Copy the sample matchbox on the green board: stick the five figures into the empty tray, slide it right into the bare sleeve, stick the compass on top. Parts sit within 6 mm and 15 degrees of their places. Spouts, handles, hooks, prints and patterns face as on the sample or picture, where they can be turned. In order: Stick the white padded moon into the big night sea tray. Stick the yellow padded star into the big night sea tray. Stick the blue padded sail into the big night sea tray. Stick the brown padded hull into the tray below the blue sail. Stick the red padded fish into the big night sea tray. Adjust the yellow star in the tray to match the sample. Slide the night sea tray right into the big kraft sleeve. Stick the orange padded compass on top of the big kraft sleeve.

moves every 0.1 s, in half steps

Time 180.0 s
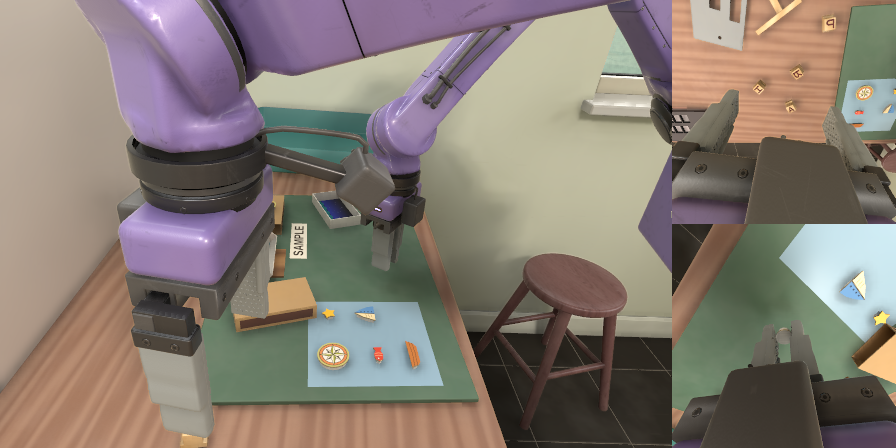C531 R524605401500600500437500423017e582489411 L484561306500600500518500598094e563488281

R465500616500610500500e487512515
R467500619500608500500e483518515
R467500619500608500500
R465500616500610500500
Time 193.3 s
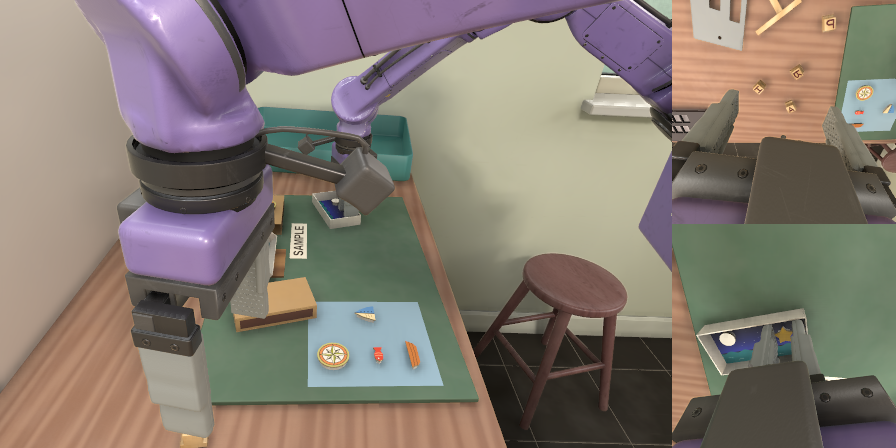C531 R511611449500600500536500407019e571504422 L484561306500600500518500598094e563488281

R500520500
R500510500
R500504500500500500510
R500500500500500500503
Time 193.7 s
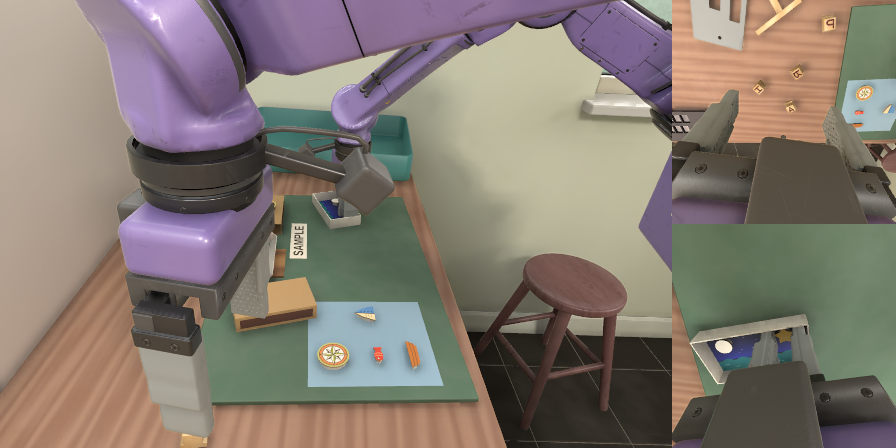C531 R511614449500600500536500407019e570505423 L484561306500600500518500598094e562488281

hold
R500494500
R500486500
R500480500
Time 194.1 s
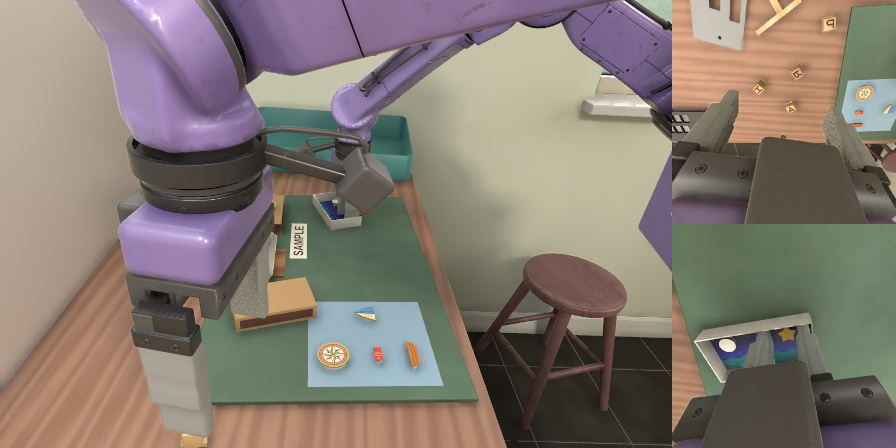C531 R511613449500600500536500407022e571505423 L484561306500600500518500598094e562488281

R498480502502500502500
R492486508506500510500
R483494513509500518500
R479498519511500525500
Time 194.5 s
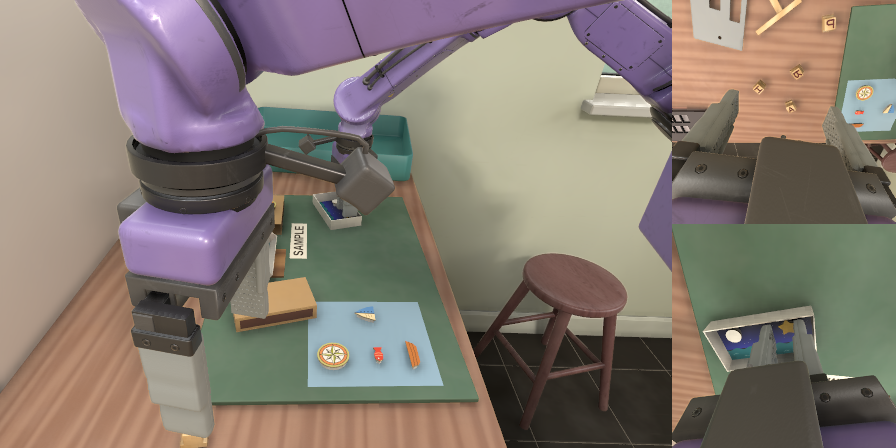C531 R510610450495600503536504407022e572502422 L484561306500600500518500598094e562488281

R477498519511500527500
R483502513509500520500
R490506508
R496510502502500504500
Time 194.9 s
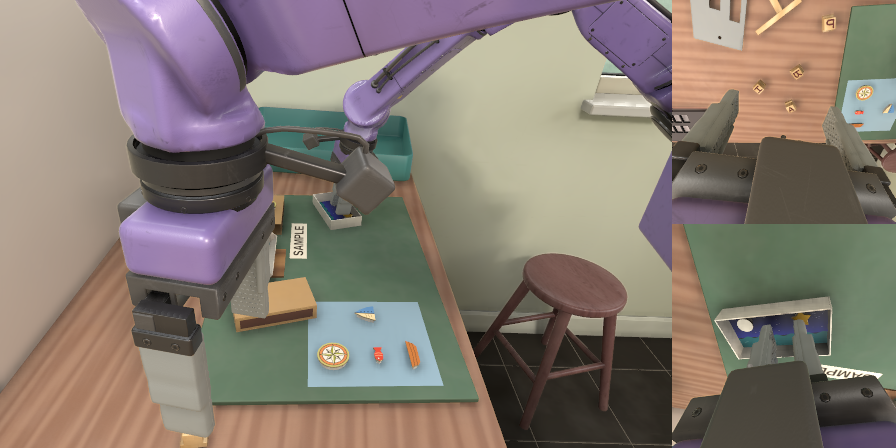C531 R507611453483598508535514407022e573501421 L484561306500600500518500598094e562488281

R498512500
hold
R502508500
hold
R500508500
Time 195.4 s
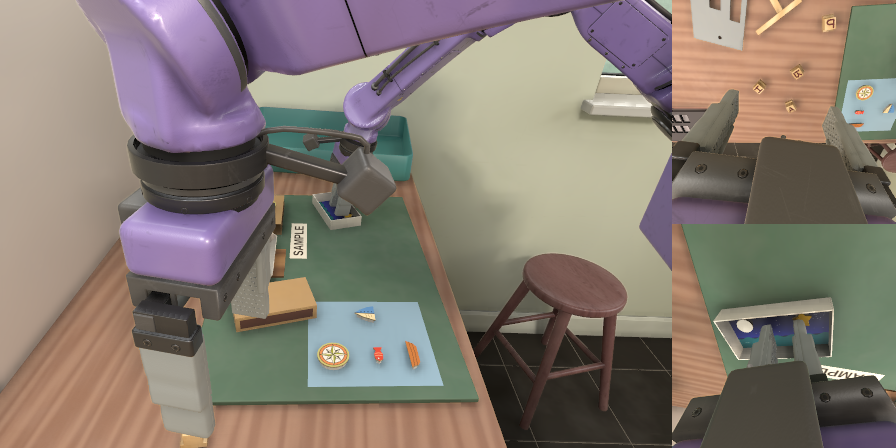C531 R507611453482598508534514407022e573501421 L485561306500600500518500598094e562488281

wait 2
R500500500
R500490498
R500474496500498500500
R500462492502492500500
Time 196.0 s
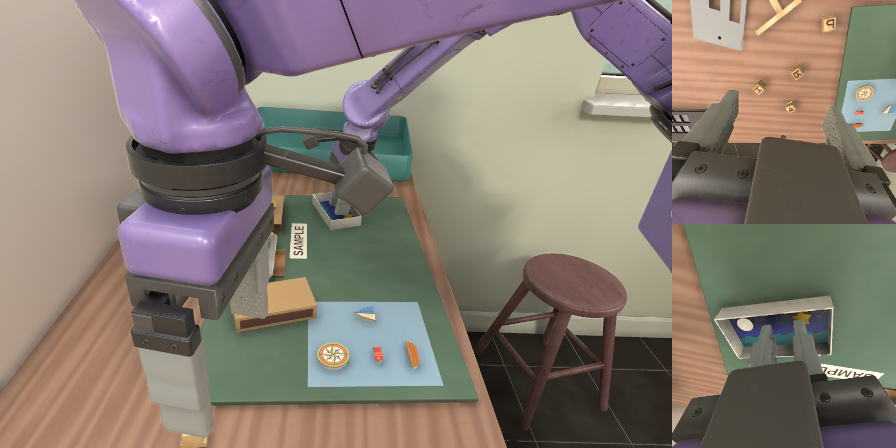C531 R506610453482598508535514407022e573500421 L484562306500600500518500598094e562488281

R505464476504474496500
R510476456506454492500
R515488433511428488500
R518496415513410489520
